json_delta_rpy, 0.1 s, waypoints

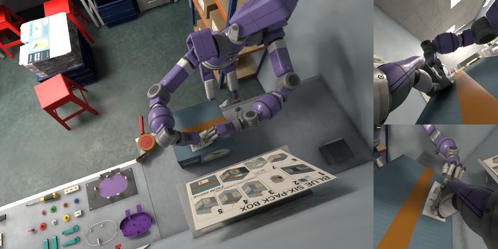R 455 -399 1071, -2 0 -100, 19 98 0, 0, tips 15 41 124, 21 51 126, 4 50 125, -13 51 122. L 467 -318 1089, 0 -75 -67, 0 67 -75, 0, tips 15 -42 124, 21 -52 125, 4 -53 125, -13 -48 120. Base. Camera 740 -450 2097, -34 5 -94, 35 93 -8

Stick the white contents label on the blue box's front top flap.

{"right": {"position": {"x": 0.0, "y": 0.0, "z": -6.0}, "rotation": {"roll": 0.2, "pitch": -0.8, "yaw": 0.0}, "grip": 0.01, "thumb": {"thumb_x": 0.6, "thumb_y": 3.4, "thumb_z": -1.5}, "index": {"index_x": -0.3, "index_y": -3.4, "index_z": -1.4}, "middle": {"middle_x": 0.1, "middle_y": -0.3, "middle_z": -0.6}, "ring": {"ring_x": 0.0, "ring_y": 0.7, "ring_z": 0.0}}, "left": {"position": {"x": 0.9, "y": 0.3, "z": 0.8}, "grip": 0.01, "thumb": {"thumb_x": 2.1, "thumb_y": -9.3, "thumb_z": -3.1}, "index": {"index_x": -0.6, "index_y": 8.6, "index_z": -3.7}, "middle": {"middle_x": 0.5, "middle_y": 2.9, "middle_z": -1.1}, "ring": {"ring_x": 0.0, "ring_y": -0.1, "ring_z": 0.1}}, "base": {"forward": 0.5, "left": 0.0, "turn_left": 0.0}}
